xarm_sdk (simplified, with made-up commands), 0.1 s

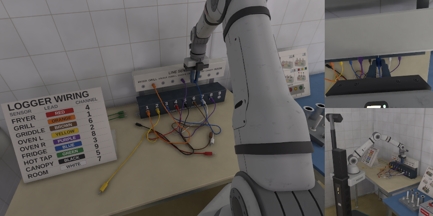R 588 -406 172, 11 -5 -99, -41 -91 0, 14. Base. Camera 70 199 568, 65 -49 -58, -63 -78 -5
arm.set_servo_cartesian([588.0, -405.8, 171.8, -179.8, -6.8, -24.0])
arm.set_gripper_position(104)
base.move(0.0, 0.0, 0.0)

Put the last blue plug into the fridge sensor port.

arm.set_servo_cartesian([594.5, -409.9, 171.5, -179.9, -6.9, -23.9])
arm.set_gripper_position(0)
base.move(-0.1, 0.0, 0.0)
